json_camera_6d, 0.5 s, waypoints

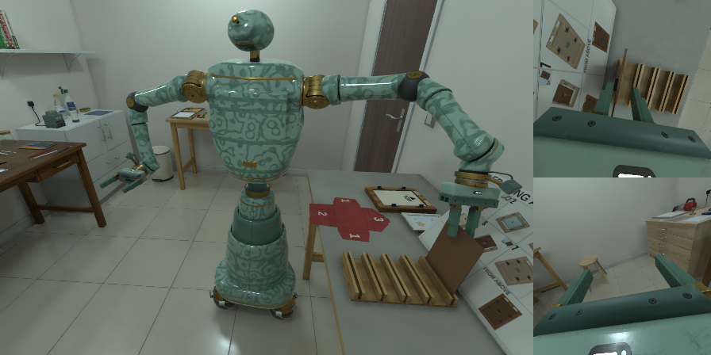R -627 41 1019, -32 48 -82, -95 -15 28, 110. L 488 138 621, -9 99 13, -100 -9 2, 31. Base. Camera 573, 2 -89 -45
{"right": {"position": [-0.627, 0.041, 1.019], "rotation": [-0.014, -0.865, -0.501, -0.948, -0.148, 0.282], "gripper": 0.110}, "left": {"position": [0.488, 0.138, 0.621], "rotation": [-0.033, 0.131, -0.991, -0.996, -0.092, 0.021], "gripper": 0.031}, "base": [0.000, 0.000, 0.000]}

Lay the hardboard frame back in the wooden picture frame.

{"right": {"position": [-0.627, 0.040, 1.019], "rotation": [-0.014, -0.865, -0.501, -0.948, -0.148, 0.282], "gripper": 0.110}, "left": {"position": [0.487, 0.140, 0.622], "rotation": [-0.033, 0.129, -0.991, -0.996, -0.092, 0.021], "gripper": 0.000}, "base": [0.000, 0.000, 0.000]}
